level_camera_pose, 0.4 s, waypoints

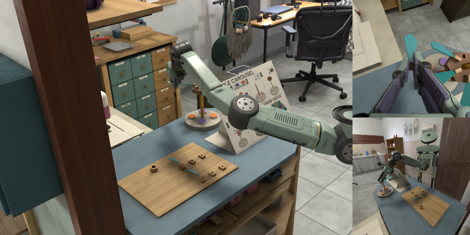R -57 647 1569, -18 78 59, 95 -2 31, 7. Base. Camera 883, -3 46 89, 100 7 0
R486662642482578559595498531007 B500500500

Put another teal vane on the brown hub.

R510654659488577563598500520000
